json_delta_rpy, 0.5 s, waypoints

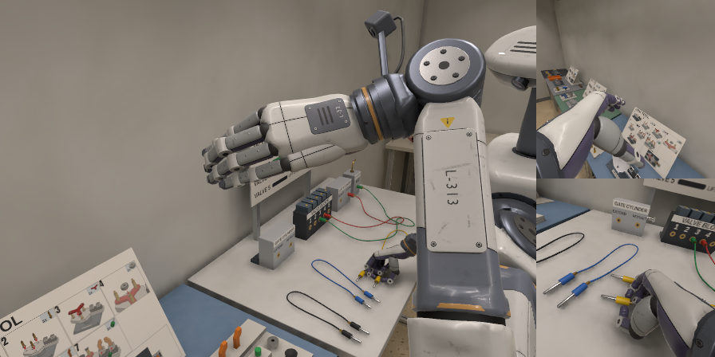R 371 -247 -4, 4 44 -90, 100 -8 0, 5, tips 18 32 106, 18 62 107, 6 43 74, -10 40 66, -21 39 59. L 342 434 615, 73 -16 -67, -41 -88 -24, 96, tips 15 12 123, 21 -106 124, 4 -106 125, -13 -107 122, -28 -104 102. Base. Camera 71 803 773, 52 -77 -37, -83 -56 -1

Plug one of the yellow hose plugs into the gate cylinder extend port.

{"right": {"position": {"x": 2.5, "y": -0.1, "z": -2.1}, "rotation": {"roll": 0.0, "pitch": 0.1, "yaw": 0.1}, "grip": 0.00, "thumb": {"thumb_x": 0.3, "thumb_y": 5.6, "thumb_z": -2.9}, "index": {"index_x": 1.6, "index_y": -6.9, "index_z": -2.8}, "middle": {"middle_x": 0.0, "middle_y": 0.0, "middle_z": -3.0}, "ring": {"ring_x": 0.0, "ring_y": 0.0, "ring_z": -3.0}, "little": {"little_x": 0.0, "little_y": 0.0, "little_z": -2.0}}, "left": {"position": {"x": 0.6, "y": -0.7, "z": 0.0}, "rotation": {"roll": 0.0, "pitch": 0.1, "yaw": 0.0}}, "base": {"forward": 0.0, "left": -0.2, "turn_left": 0.0}}
